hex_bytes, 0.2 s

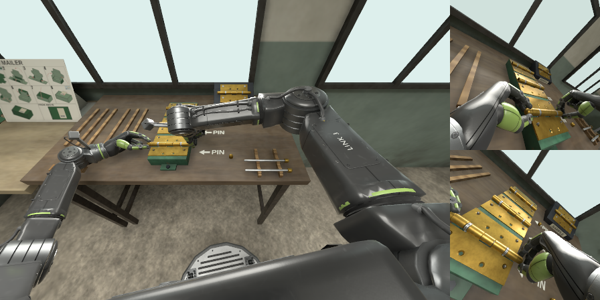R -127 442 407, 0 100 0, 0 0 100, 2, tips 14 36 124, 24 61 126, 6 46 121, -10 43 56, -22 42 51. L -313 445 406, 96 27 -2, -2 0 -100, 9, tips 15 -34 124, 24 -56 126, 7 -59 126, -10 -43 56, -22 -42 51. Base. Head -10 50. Camera 1319, 0 77 64, 100 0 0

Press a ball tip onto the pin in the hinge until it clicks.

7EB8087F7800800800E677FA7AE8078048478067FE84180B8008008008008008007FC7FE7EE800800800DC87FE8518058097C18017F67B8806800800800800800800800800800800800
